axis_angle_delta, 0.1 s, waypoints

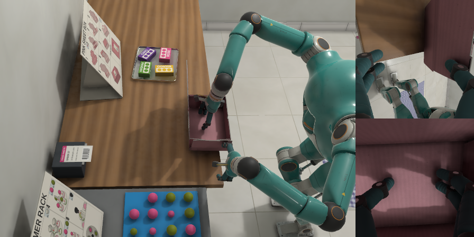R 586 -23 822, 25 -5 -97, -2 -100 4, 67, tips 0 -42 146, 12 42 147, -12 42 147. L 538 244 882, 18 -66 -73, -9 -75 65, 99, tips 0 58 145, 12 -58 147, -12 -58 146. Base. Camera 780 1124 2094, -5 -67 -74, -100 4 3

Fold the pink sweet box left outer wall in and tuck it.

right position: 0.0 -0.1 -1.2; rotation: -0.45 0.89 -0.01 0.4; gripper: 7.4; thumb: 0.0 -0.6 0.0; index: 0.0 -0.1 0.0; middle: 0.0 0.0 0.1
left position: 1.0 -2.7 0.9; rotation: -0.15 -0.48 -0.87 0.6; gripper: 8.6; thumb: 0.0 -1.0 0.1; index: 0.0 0.8 0.1; middle: 0.0 0.8 0.1
base: -0.1 0.0 0.0
